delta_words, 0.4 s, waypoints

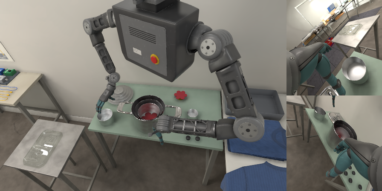R -14 956 593, 6 99 -16, -31 17 93, 79, tips 15 0 124, 21 93 125, 4 94 126, -12 94 122. L -376 982 894, -7 99 -10, 63 12 77, 96, tips 15 30 112, 21 -123 112, 4 -124 114, -12 -125 110. Base. Camera 1171, -8 71 70, 99 11 0

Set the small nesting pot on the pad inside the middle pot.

R right 1 tipaway 0 close 1t500500500i500500500m500500500r500500500 L left 41 down 77 away 1 tipnear 1 cw 3t500501499i500499500m500500500r500500500 B500500500
